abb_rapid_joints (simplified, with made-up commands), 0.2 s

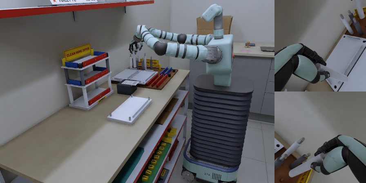R joints 90 32 -46 48 69 -78 54, 753 -156 1085, 17 0 -99, 99 0 17, 15, tips 13 25 104, 18 51 105, 3 54 105. L joints 97 49 -60 73 101 -88 56, 653 136 1127, 0 0 -100, -97 26 0, 14, tips 12 -24 104, 17 -49 105, 3 -52 106. Torso joints 241. Base. Camera -89 1594 1507, 41 -82 -40, -90 -43 -5
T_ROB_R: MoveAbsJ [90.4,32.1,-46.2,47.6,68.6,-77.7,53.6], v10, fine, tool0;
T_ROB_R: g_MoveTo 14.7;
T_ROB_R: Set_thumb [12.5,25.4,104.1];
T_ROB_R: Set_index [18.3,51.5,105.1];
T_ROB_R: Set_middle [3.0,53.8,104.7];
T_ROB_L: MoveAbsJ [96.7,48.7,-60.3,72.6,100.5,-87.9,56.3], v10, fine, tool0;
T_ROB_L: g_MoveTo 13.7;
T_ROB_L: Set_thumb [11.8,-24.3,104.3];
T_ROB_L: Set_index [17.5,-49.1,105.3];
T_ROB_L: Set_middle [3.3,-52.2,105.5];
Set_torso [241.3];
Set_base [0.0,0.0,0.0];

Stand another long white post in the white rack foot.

T_ROB_R: MoveAbsJ [95.7,32.3,-46.0,44.4,72.7,-81.2,52.1], v300, fine, tool0;
T_ROB_R: g_MoveTo 0.0;
T_ROB_R: Set_thumb [13.7,38.2,100.0];
T_ROB_R: Set_index [16.9,43.2,102.0];
T_ROB_R: Set_middle [3.4,49.5,103.2];
T_ROB_L: MoveAbsJ [96.5,48.7,-60.3,72.6,100.4,-87.7,56.2], v10, fine, tool0;
T_ROB_L: g_MoveTo 0.0;
T_ROB_L: Set_thumb [12.0,-38.4,100.3];
T_ROB_L: Set_index [16.9,-42.0,102.9];
T_ROB_L: Set_middle [3.5,-44.4,102.1];
Set_torso [242.8];
Set_base [-0.1,0.0,0.0];
